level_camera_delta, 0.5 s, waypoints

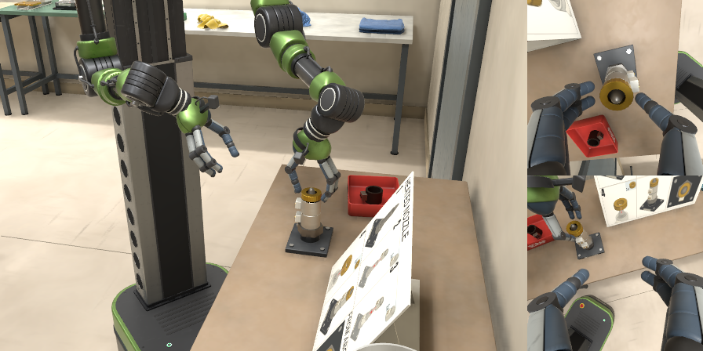R -93 520 1114, 56 79 -25, -41 1 -91, 74, tips 0 -46 145, 12 45 147, -12 45 147. L 107 621 1155, 4 100 -1, -85 4 52, 57, tips 0 37 146, 12 -37 147, -12 -36 146. Base. Camera 765, 0 45 89, 100 1 0

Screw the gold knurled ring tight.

R500500500500500500501t500500500i500500500m500500500 L499500500499349501501t500500500i500499500m500500500 B500500500
